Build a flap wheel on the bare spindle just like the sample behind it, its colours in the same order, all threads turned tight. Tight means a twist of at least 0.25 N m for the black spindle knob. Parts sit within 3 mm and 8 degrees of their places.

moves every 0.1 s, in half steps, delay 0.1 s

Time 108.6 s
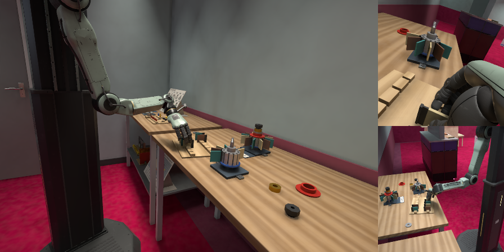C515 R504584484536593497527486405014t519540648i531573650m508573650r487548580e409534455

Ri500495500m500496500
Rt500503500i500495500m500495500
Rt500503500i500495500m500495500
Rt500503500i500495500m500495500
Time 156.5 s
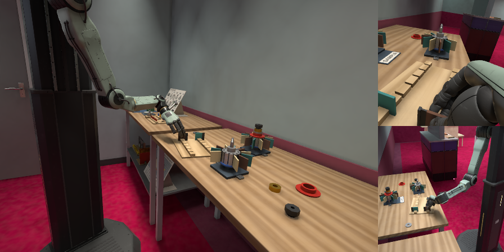C515 R495584514549587501527486405002t519544648i531565650m508564650r486549579e410530469

Rt502515495i498494498
Rr500500497
R500496500r500500497
R500486500t501513496r500500497
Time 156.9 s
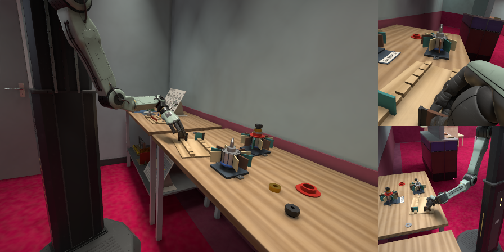C515 R495583514549587501527486405000t519545648i530565650m508564649r486549574e410530469

R500470500r500501497
R507460481r500501497
R520460451500496500500
R532466428500492500500r500501497
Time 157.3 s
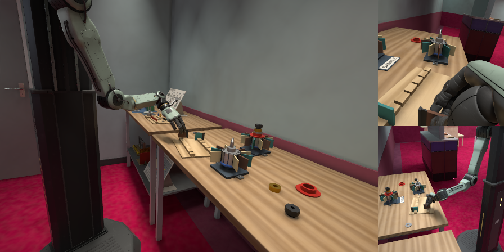C515 R497576509548588502529486405000t519545648i530565650m508564650r486550571e409532465

R538472413500490500500
R540476410500490500500
R540478410501492498500r500501498
R540478410501492498500
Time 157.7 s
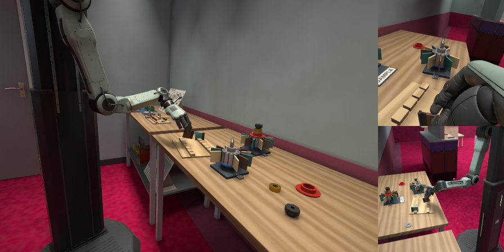C515 R506570490547588507536488407000t519546648i530565650m508564650r486551568e405536452

R538478409500490500500
R539480407500490500500
R541480408501492498500
R540478410499492497500
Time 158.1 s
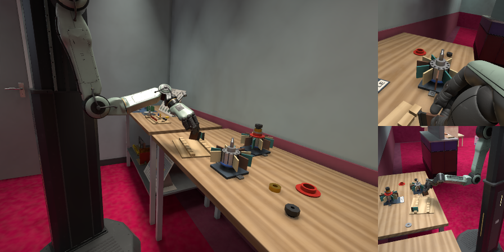C515 R515565470546588511543489410000t519546648i530565650m508564650r486551567e401537444

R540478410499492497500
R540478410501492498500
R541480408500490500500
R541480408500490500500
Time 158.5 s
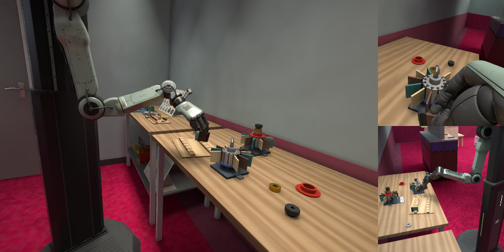C515 R524560450545588515550490414000t519546648i530565650m508564650r486551567e401537440

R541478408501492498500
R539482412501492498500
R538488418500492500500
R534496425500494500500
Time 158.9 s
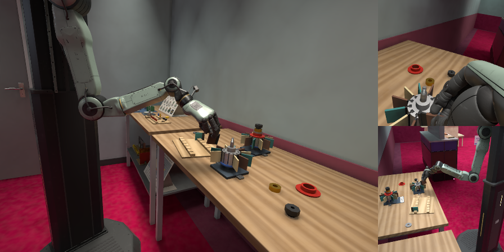C515 R532556430543588520556491418000t519546648i530565650m508564650r486551567e406537437

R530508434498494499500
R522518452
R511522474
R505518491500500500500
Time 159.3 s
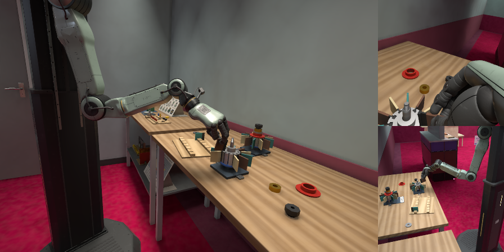C515 R537559419543588520558490419000t519546648i530565650m508564650r486551567e409536435

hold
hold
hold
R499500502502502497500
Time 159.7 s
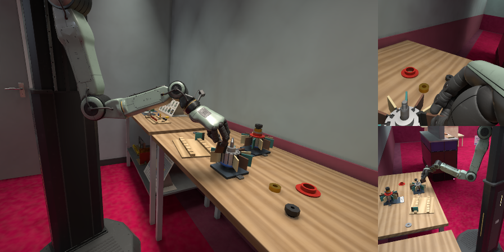C515 R537560419543588521558490419000t519546648i530565650m508564650r486551567e409536435

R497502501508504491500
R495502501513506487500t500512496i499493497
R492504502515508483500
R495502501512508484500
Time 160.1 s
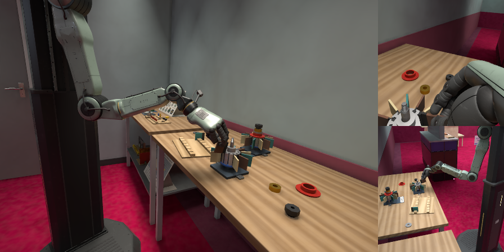C515 R537560420552582525554492416000t519545648i530564649m508564649r486551567e404537435

R497502501508506491500
R499502502504504493500t500510497i499496499m500495498
R502504501t500508497i500498499m500496498
R500506500
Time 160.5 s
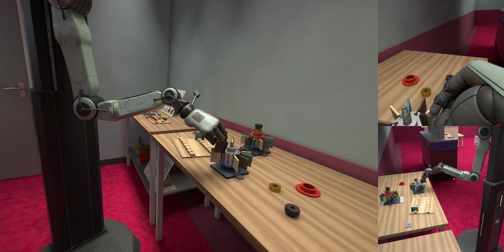C515 R537561420557578527551492414000t519546648i530564649m508564649r486551567e402537435

R500506500m499496499
R500508500t500507498i499497500
R500508500
R500508500
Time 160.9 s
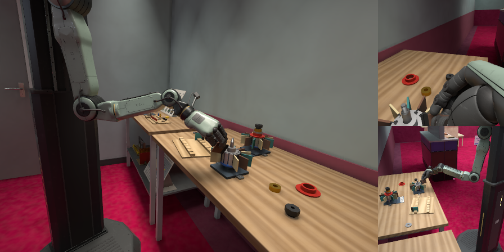C515 R537562420557578527551492414000t519547647i530563649m508564650r486551567e401537435

R500508500t500507498m500495498
R499506502
hold
R500502500
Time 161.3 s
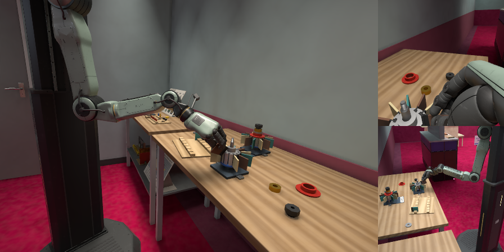C515 R536563420557578527551492414000t519547648i530563649m508563650r486551567e401537435

hold
hold
R500518500t499508498
R500536500
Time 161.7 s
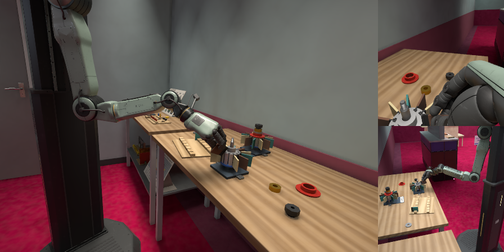C515 R536565420557578527551492414000t519547648i530562649m508563650r486551567e401537435

R502544501t499509497i500497499m500494497
R502542501t499509496m500492496
R501530505500506500500t499511496i499495498
R499516509500512500500i499496498m499492496
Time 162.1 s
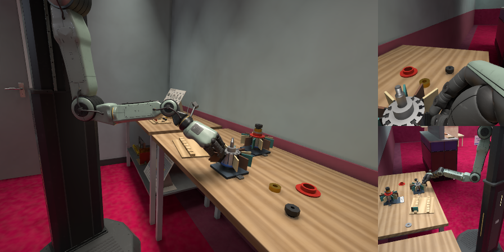C515 R536573420557578526549493413000t520548647i530561649m509563650r486551567e400538435

R495504516500522500500i499496498
R492502521500532500500
R491498523500534500500
R493498524500534500500
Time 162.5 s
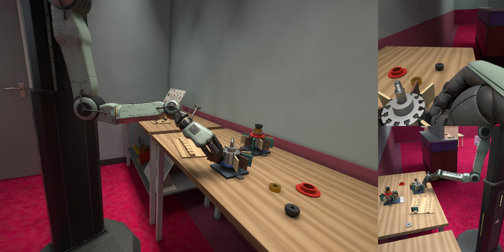C515 R535574424562578513530493405000t520548647i530560648m508563650r486551567e402537437

R496500523499536502500
R497500524499534502500
R498498522500530500500
R500498516500522500500
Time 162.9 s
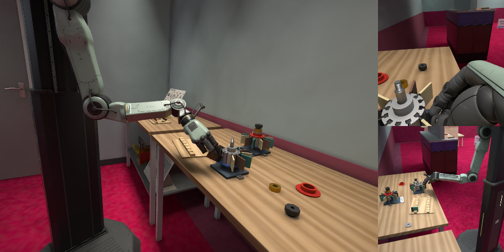C515 R534574428563578497505492400000t520548647i530560648m508563650r486551567e409536440

R500498504502502501500
R500500493502482501500
R500500488500478500500
R501498491500484500500
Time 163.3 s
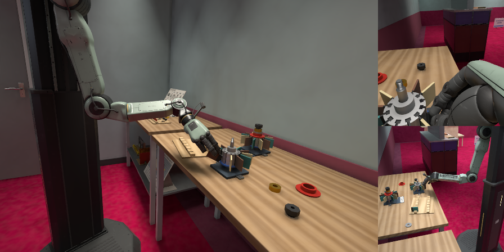C515 R534574428563578502512493401000t520548647i530560648m508563650r486551567e407537439

R499498497500492500500
R500500500
hold
hold
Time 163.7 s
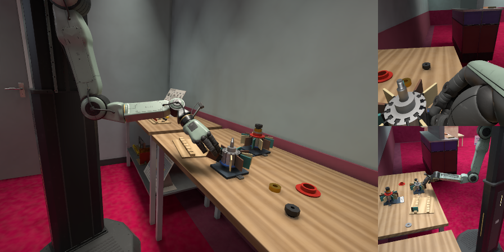C515 R534574427562578504515493401000t520548647i530560648m508563650r486551567e405537439

Rt497510497
hold
Rt499505498i500498499m500496498
Rt500500499i500501500m500499500
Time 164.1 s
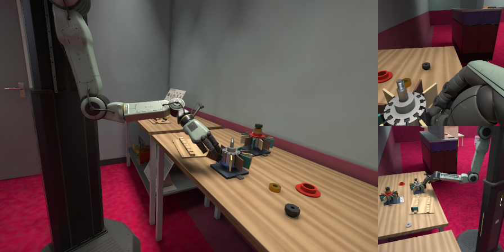C515 R534574427563578504515493401000t520548648i530560648m508563650r486551567e405537439

Rm500501500
Rt499500500i500501500
Rt499500500i500501500m500501500
Rt500499500i500502500m500501500
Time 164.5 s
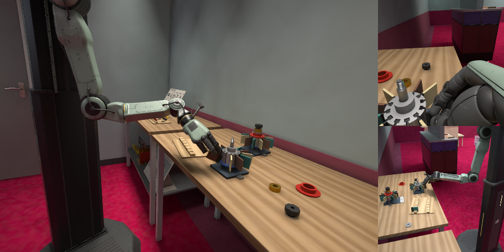C515 R534574427563578504515493401000t520546648i530562648m508565650r486551567e405537439

Rt500495500i500505501m500506500r500500501
Rt499492500i500508501m500509499r500498506
Rt499493501i500507501r500497508
Rt500497501i500505501m500503500r500497508
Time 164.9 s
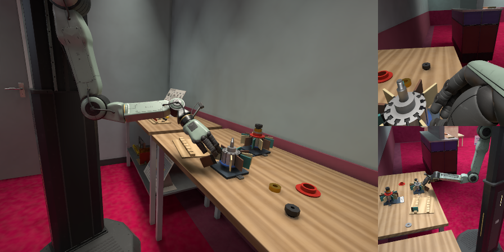C515 R534574427563578504515493401012t519540648i530569649m508573649r486549572e405537439

R500490500r500499506
R499470502i500502500r500500504
R499454513t500499500m500499500r500501503
R497450533499500502500
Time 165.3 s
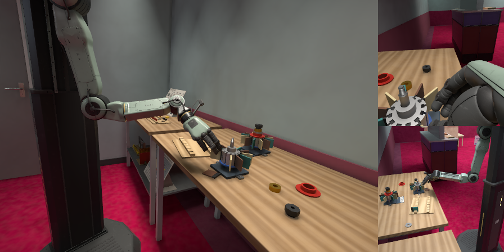C515 R534568428563578504515493401015t520539649i530572650m508573650r486548579e406537439

R493460559497498505500t500501500r500500501
R490480583498498508500
R487498595498498508500
R487508599498496508500
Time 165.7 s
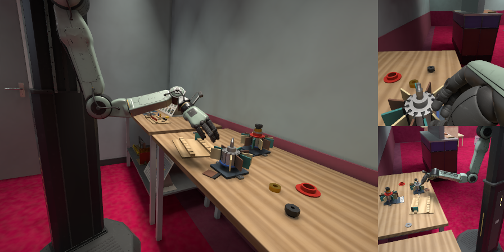C515 R531563448559581503517491402014t520540649i530573650m508573650r486548580e409536443

R487510599496496507500
R485514598498496508500
R487514599498496508500
R487514599497496510500
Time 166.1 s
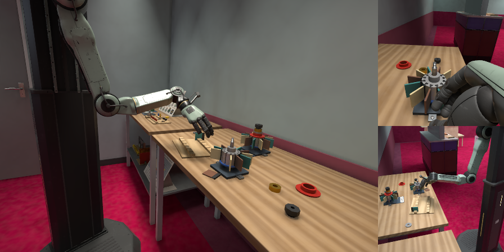C515 R528565467555584502520489403014t520540649i530573650m508573650r486548580e414534451

R487514599497496510500
R486514597498496508500
R486512597498496508500
R486512597498496508500
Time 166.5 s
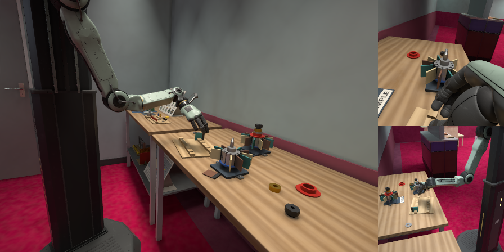C515 R525569489550587500523487403014t520540649i530573650m508573650r486548580e420530462

R486512597498496508500
R487512595498498508500
R489514589498498508500
R488516582499496506500
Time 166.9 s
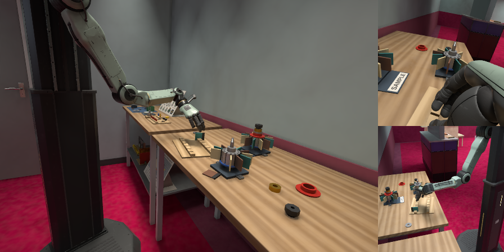C515 R521572510545589498525486404014t520540649i530573650m508573650r486548580e426522476

R490516567499496506500
R493518547
R496514526
hold
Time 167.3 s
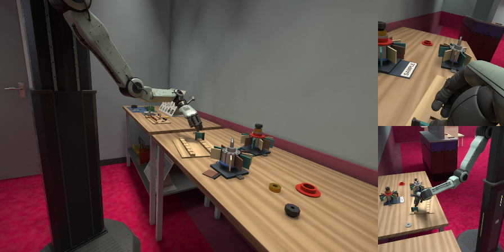C515 R520576521543590498527485405014t520540649i530573650m508573650r486548580e429516485

R500500500
hold
hold
R500518500
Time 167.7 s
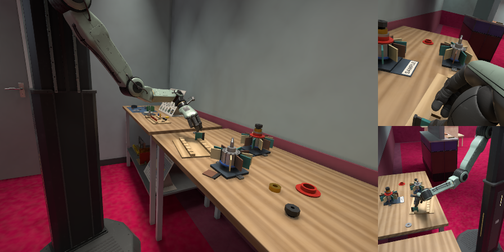C515 R520576521543590499527486405014t520540649i530573650m508573650r486548580e429516485

R500536500
R500536500
R500526500502500501500
R498514499
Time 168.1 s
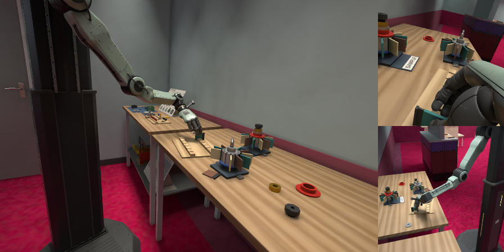C515 R520583521543590499527486405014t520540649i530573650m508573650r486548580e430514486

hold
hold
hold
Rt500502500i500499500m500499500
Rt500505500i500496500m500495500
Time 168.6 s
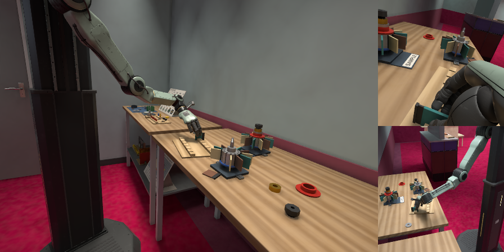C515 R520584521543590499527486405013t520540649i530572650m508572650r486548580e430514486

hold
Rt500505500i500496500m500495500
Rt500504500i500496500m500495500
Rt500504500i500495500m500495500
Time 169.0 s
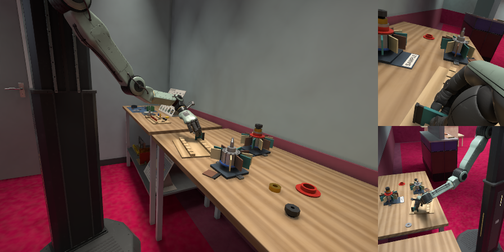C515 R520584521543590499527486405003t520545649i530568650m509567650r486548580e430514486

Rt500502499i500499499m500499499
Rt501509497i499498499m499498498r500500498
Rt501515495i499496498m499495497r500500496
Rt501515495i499494498m499493497
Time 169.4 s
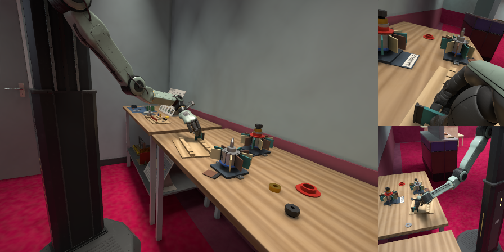C515 R520584521543590499527486405001t520547648i530568650m508566650r486548578e430515486

Ri499492497r500500496
Rt501514495m499492497r500500497
R501494498r500500497
R501478498r500501497
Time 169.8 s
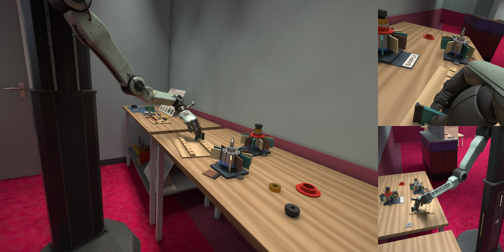C515 R520583521543591499527486405000t520547648i531567650m508566650r486548573e430515486

R501464494
R504462474500498500500r500501497
R508468451500496500500
R511474432500494500500r500501497
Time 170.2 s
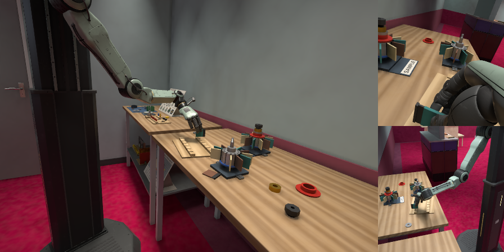C515 R521575516542591500528487405000t520547649i531567650m507565650r486550570e427520480

R514474415500492500500
R515476404500490500500
R516478400500490500500r500501499
R516478400501492498500
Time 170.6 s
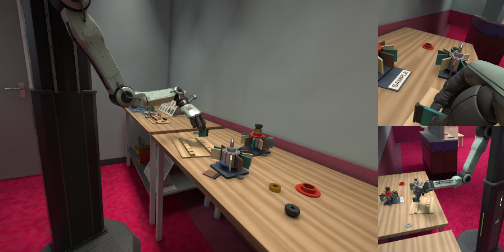C515 R524570496541591504536488407000t520547649i531567650m507565650r486551568e421529464

R515478402501492498500
R515480402500490500500
R515480402498490499500
R515480402501492498500
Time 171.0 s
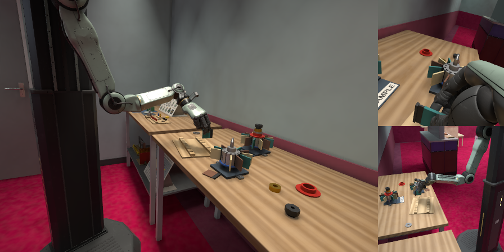C515 R527565474541591508543489410000t520547649i531567650m507565650r486551567e415534451

R515478402501492498500
R515478402500492500500
R515478402500492500500
R515480402500492500500
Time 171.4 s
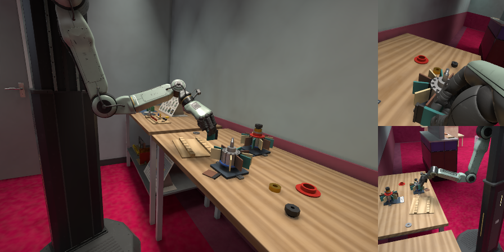C515 R531560452540591512549490413000t520547649i531567650m507565650r486551567e411535443

R514478403500492500500
R513480405501492498500
R514486410501492498500
R513496417498492499500
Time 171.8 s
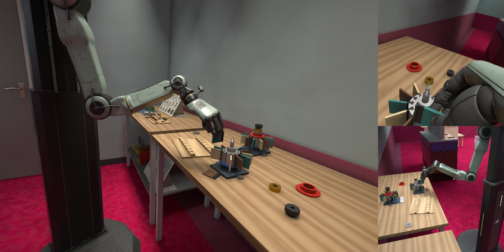C515 R534556431538591516555491417000t520547649i531567650m507565650r486551567e411536438

R511508427498494499500
R507516446500496500500
R503520472
R502518489
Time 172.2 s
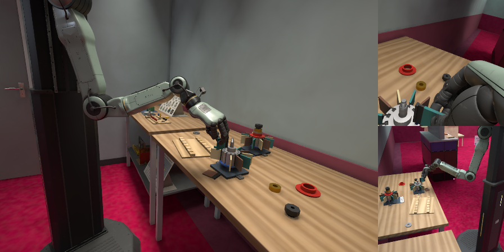C515 R536559419538591518559491419000t520547649i531567650m507565650r486551567e411536435

hold
hold
hold
R501500498500496500500
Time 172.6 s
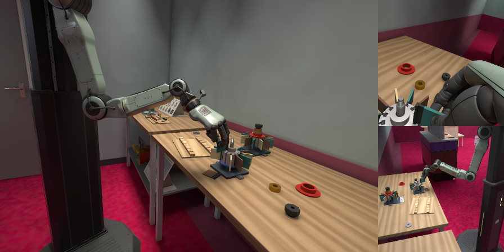C515 R536560418538591517558491419000t520547649i531567650m507565650r486551567e411536435

R505500496498490499500
R506500494497486501500
R506500494497484501500
R507500492498484499500
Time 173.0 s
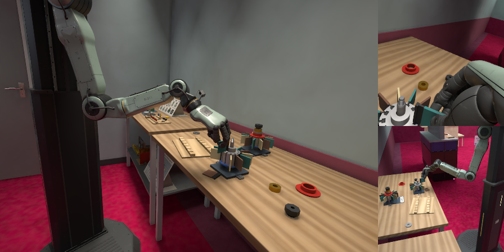C515 R537560417536591519566490426000t520547649i531567650m507565650r486551567e411536434

R504500493500486500500
R503500495500492500500
R501502498500496500500
R500504500
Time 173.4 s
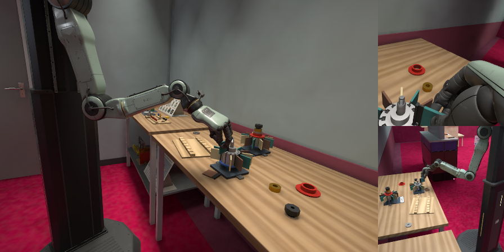C515 R538561416534591522571490431000t520547649i531567650m507565650r486551567e411536433

R500506500
R500508500
R500510500
R500510500
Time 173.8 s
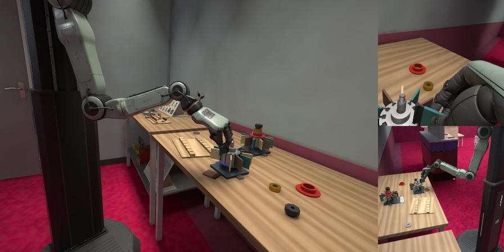C515 R538562416534591522572490431000t520547649i531567650m507565650r486551567e411536433

R500508500
R500508500
R499510502
R499508502
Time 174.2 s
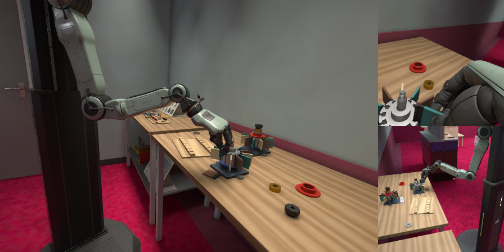C515 R538565417534591522571490431000t520547649i531567650m507565650r486551567e411536433

hold
hold
R501518498
R501538498
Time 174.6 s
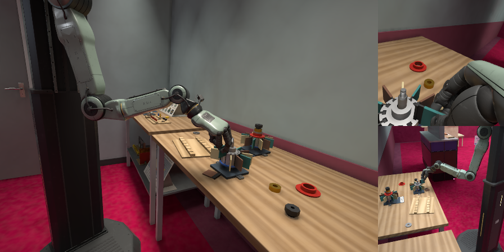C515 R538567417534591522572490431000t520547649i531567650m507565650r486551567e410536433

R498544499
R498538499
R504526498500494500500
R508512495500486500500
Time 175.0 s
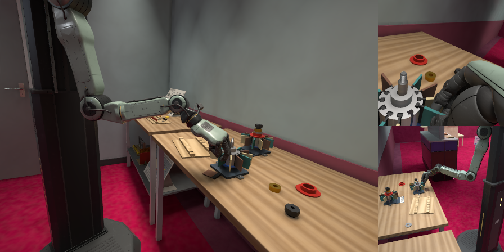C515 R538575416534591522573490432000t520547649i531567650m507565650r486551567e410536433

R512504488500478500500
R516502484500470500500
R518502485500468500500t501514495m500492496
R516502489501474498500
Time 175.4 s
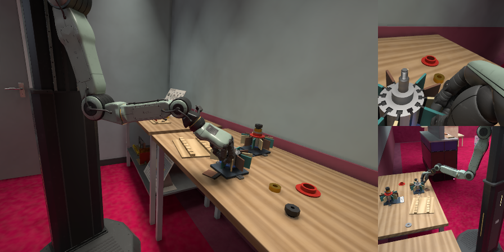C515 R542575414528591530587490451000t519546649i531566649m508565650r486551567e414535430

R508500495501496498500
R496500502500516500500
R491500507500520500500
R494500506500516500500
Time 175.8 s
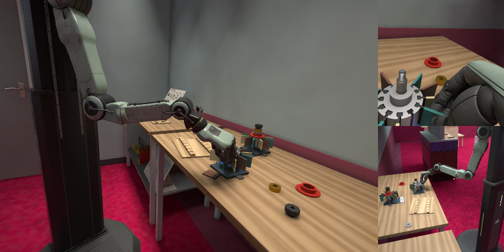C515 R541575414530591528583490445000t519546648i531566649m508565650r486551567e413535430

R498502503500510500500
R500502500
hold
hold
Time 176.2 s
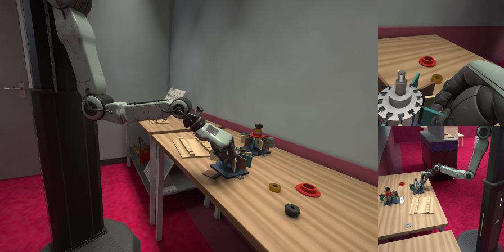C515 R541575414531591527580490442000t519546648i531566649m508565650r486551567e413535431

R495500504500508500500
R491500507500514500500
R495500504500506500500
R500500500500496500500
